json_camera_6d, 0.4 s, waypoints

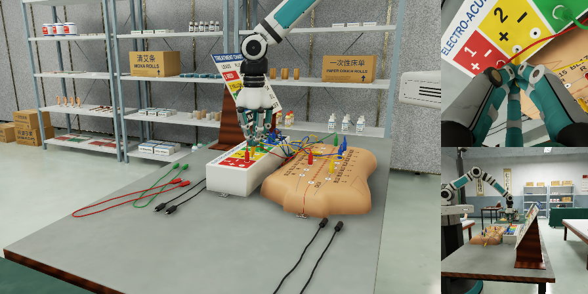R 93 -23 1018, 1 96 27, 82 15 -55, 4, tips 0 -9 149, 8 -1 147, 3 9 147, -8 9 149, -8 -2 151. Base. Camera 395, -1 -96 -27
{"arm": {"position": [0.093, -0.023, 1.018], "rotation": [0.570, -0.229, 0.789, 0.822, 0.147, -0.551], "gripper": 0.004, "thumb": [0.000, -0.009, 0.149], "index": [0.008, -0.001, 0.147], "middle": [0.003, 0.009, 0.147], "ring": [-0.008, 0.009, 0.149], "little": [-0.008, -0.002, 0.151]}, "base": [0.000, 0.000, 0.000]}

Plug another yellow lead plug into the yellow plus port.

{"arm": {"position": [0.093, -0.018, 1.024], "rotation": [0.568, -0.229, 0.791, 0.823, 0.144, -0.550], "gripper": 0.000, "thumb": [0.000, 0.004, 0.143], "index": [-0.003, 0.001, 0.142], "middle": [0.000, 0.000, 0.142], "ring": [0.002, -0.002, 0.142], "little": [0.006, 0.002, 0.144]}, "base": [0.000, 0.000, 0.000]}
